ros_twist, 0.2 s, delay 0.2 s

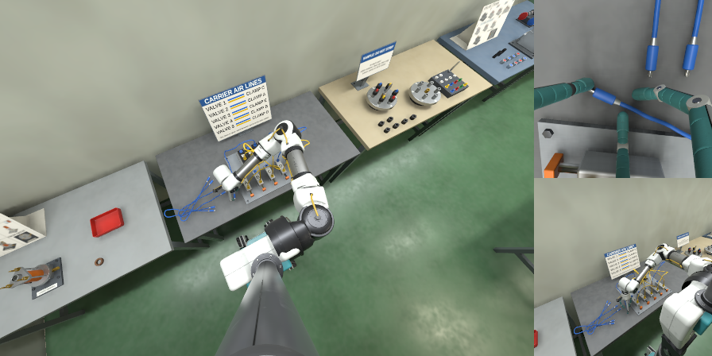R 424 7 14, -1 1 -100, 92 -40 -1, 46, tips 0 -48 200, 17 10 199, -17 10 199. Base. Head -28 69. Camera 27 -31 1139, 32 -17 -93, -46 -89 0

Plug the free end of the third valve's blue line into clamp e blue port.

twist: {linear: {x: 0.005, y: -0.004, z: 0.020}, angular: {x: 0.00, y: 0.00, z: 0.00}}
gripper: {position: 0.045}
thumb: {thumb_x: 0.000, thumb_y: 0.000, thumb_z: 0.000}
index: {index_x: 0.000, index_y: 0.000, index_z: 0.000}
middle: {middle_x: 0.000, middle_y: 0.000, middle_z: 0.000}
cmd_vel: {linear: {x: 0.000, y: 0.000}, angular: {z: 0.00}}
head: {pan: 0.00, tilt: 0.00}
